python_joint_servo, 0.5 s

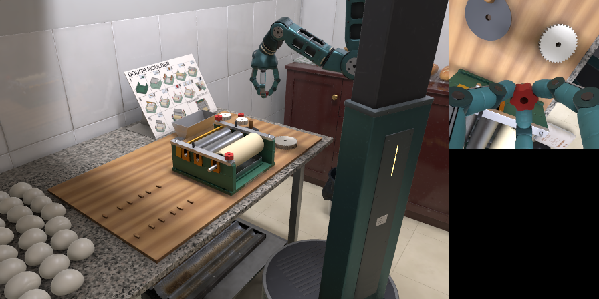R joints -35 -14 131 -11 -79 -167, 310 135 226, 0 -3 -100, -94 -34 1, 21, tips 0 -19 151, 17 10 152, -16 9 152. Torso joints 825. Base. Camera -788 871 644, 80 -41 -44, -46 -89 -1
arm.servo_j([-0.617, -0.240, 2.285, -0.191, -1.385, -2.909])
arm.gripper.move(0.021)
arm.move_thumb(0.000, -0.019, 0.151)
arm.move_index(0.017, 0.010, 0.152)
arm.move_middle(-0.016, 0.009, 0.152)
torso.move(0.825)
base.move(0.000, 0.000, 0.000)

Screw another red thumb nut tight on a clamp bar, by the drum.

arm.servo_j([-1.087, -0.394, 2.256, -0.248, -1.211, -2.779])
arm.gripper.move(0.006)
arm.move_thumb(0.000, -0.007, 0.146)
arm.move_index(0.003, 0.000, 0.144)
arm.move_middle(-0.001, 0.001, 0.144)
